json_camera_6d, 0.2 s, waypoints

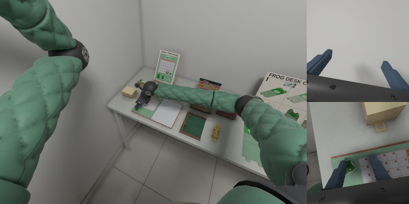R -102 15 966, -41 45 79, 47 -65 61, 52. L -456 -346 -23, -85 -52 4, 14 -15 98, 110. Base. Head -12 47. Camera 748, 0 -67 -74
{"right": {"position": [-0.102, 0.015, 0.966], "rotation": [-0.786, -0.616, -0.054, 0.465, -0.646, 0.606], "gripper": 0.052}, "left": {"position": [-0.456, -0.346, -0.023], "rotation": [0.505, -0.838, -0.206, 0.144, -0.154, 0.978], "gripper": 0.110}, "base": [0.000, 0.000, 0.000], "head": [-0.212, 0.822]}

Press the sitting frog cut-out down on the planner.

{"right": {"position": [-0.103, 0.005, 0.961], "rotation": [-0.785, -0.616, -0.064, 0.465, -0.655, 0.596], "gripper": 0.052}, "left": {"position": [-0.456, -0.347, -0.023], "rotation": [0.505, -0.838, -0.206, 0.143, -0.154, 0.978], "gripper": 0.110}, "base": [0.000, 0.000, 0.000], "head": [-0.211, 0.821]}
